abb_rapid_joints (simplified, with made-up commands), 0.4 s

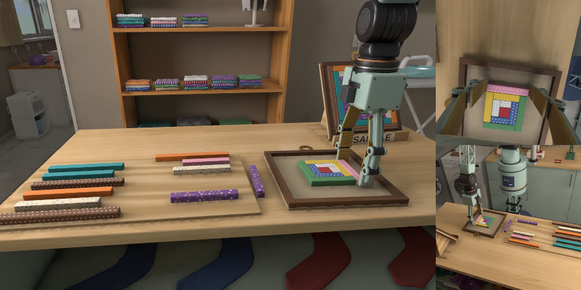R joints 5 47 116 0 18 -93, 715 -57 32, 0 0 -100, -100 3 0, 108. Torso joints 222. Base. Camera 105 340 371, 91 -7 -40, -8 -100 0
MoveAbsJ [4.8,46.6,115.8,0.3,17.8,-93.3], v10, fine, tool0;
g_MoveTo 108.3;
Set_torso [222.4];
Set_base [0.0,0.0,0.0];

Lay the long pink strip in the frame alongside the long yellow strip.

MoveAbsJ [4.8,46.6,115.8,0.2,17.7,-93.2], v10, fine, tool0;
g_MoveTo 123.3;
Set_base [0.0,0.1,0.0];
